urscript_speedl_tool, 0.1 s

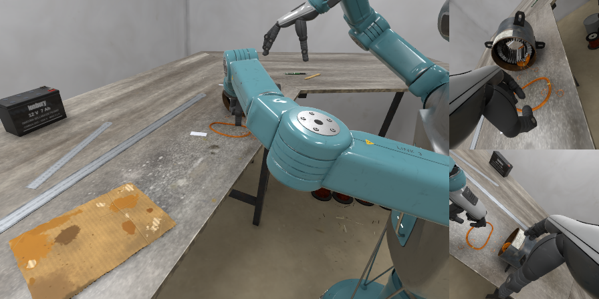R 184 170 783, 0 100 0, -90 0 44, 96, tips 15 -12 123, 21 106 124, 4 106 125. L 53 345 682, 0 100 2, 5 2 -100, 8, tips 17 -30 106, 18 -63 108, 6 -44 74. Camera 405, 3 54 84, 100 -5 0

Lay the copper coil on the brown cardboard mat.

speedl(in_tool([0.000, 0.000, 0.000, 0.00, 0.00, 0.00]), a=5) # right
rq_move(0) # right
set_thumb([0.000, 0.000, 0.000]) # right
set_index([0.000, 0.000, 0.000]) # right
set_middle([0.000, 0.000, 0.000]) # right
speedl(in_tool([-0.006, -0.030, 0.106, 0.00, 0.08, 0.48]), a=5) # left
rq_move(234) # left
set_thumb([0.000, 0.000, 0.000]) # left
set_index([0.000, 0.000, 0.000]) # left
set_middle([0.000, 0.000, 0.000]) # left
